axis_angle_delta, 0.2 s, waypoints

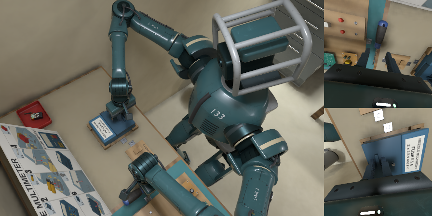R 364 -183 61, -1 1 -100, 96 27 0, 20. L 395 124 103, 0 0 -100, 22 -98 0, 45. Base. Camera 496 310 970, -29 -44 -85, -91 41 10

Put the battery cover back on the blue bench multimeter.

right position: 0.0 0.0 1.6
left position: 0.0 0.0 -2.1
base: 0.0 0.0 0.0
